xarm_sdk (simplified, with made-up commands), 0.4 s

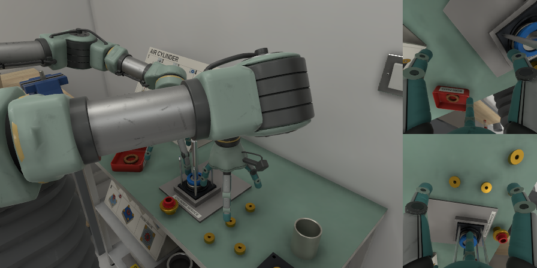R 521 -206 61, 0 -6 -100, -92 39 -3, 142, tips 0 -83 147, 71 41 147, -71 41 146. L 531 20 62, 1 7 -100, -22 -97 -7, 142, tips 0 82 146, 71 -41 146, -71 -41 147. Base. Camera 81 -571 566, 60 63 -50, 71 -70 -3
right.set_servo_cartesian([520.8, -205.9, 61.0, -178.5, -3.3, -113.2])
right.set_gripper_position(850)
right.move_thumb(0.0, -82.5, 146.9)
right.move_index(71.1, 40.8, 146.7)
right.move_middle(-71.2, 41.2, 146.3)
left.set_servo_cartesian([530.9, 19.6, 62.4, -176.2, 0.2, -13.0])
left.set_gripper_position(850)
left.move_thumb(0.0, 81.9, 146.0)
left.move_index(70.9, -41.2, 146.3)
left.move_middle(-70.8, -41.2, 146.8)
base.move(0.0, 0.0, 0.0)

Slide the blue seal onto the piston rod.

right.set_servo_cartesian([522.2, -203.9, 58.6, -178.5, -3.2, -113.2])
right.move_thumb(0.0, -81.8, 146.9)
right.move_index(71.0, 40.7, 146.8)
right.move_middle(-79.3, 45.0, 142.6)
left.set_servo_cartesian([532.5, 17.6, 59.9, -176.3, 0.1, -13.0])
left.move_thumb(0.0, 87.5, 143.5)
left.move_index(70.7, -41.2, 146.4)
left.move_middle(-70.7, -41.2, 146.8)
base.move(0.0, -0.1, 0.0)
